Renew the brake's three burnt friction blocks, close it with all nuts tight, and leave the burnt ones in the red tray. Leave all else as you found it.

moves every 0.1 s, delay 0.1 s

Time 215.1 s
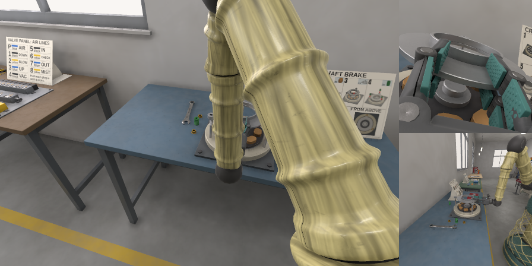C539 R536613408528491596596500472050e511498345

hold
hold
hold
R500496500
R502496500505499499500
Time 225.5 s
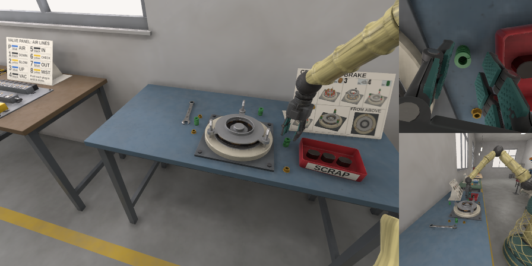C539 R597631418500600500569500428040e604492331

R499499500
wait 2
R499494500
R499486500
R499478499
R499475499
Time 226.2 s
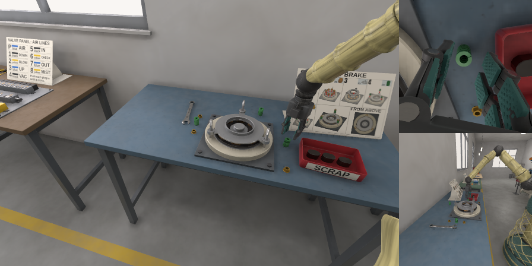C539 R597629418500600500569500428040e604491329

R499482499
R499495499
R500512499
R500523499
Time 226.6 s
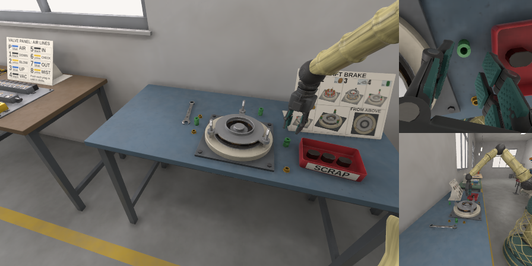C539 R597622418500600500569500428040e604488326

R500522499
R499516500
R499507499
hold
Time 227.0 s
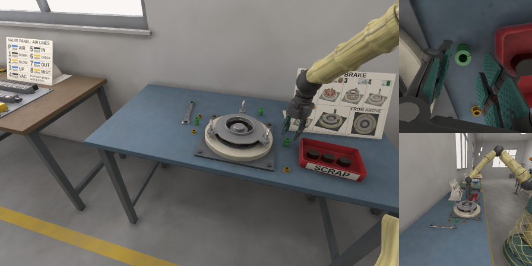C539 R597631418500600499569500428040e604491330

hold
hold
R499501500500508500500
R499502500501517500500
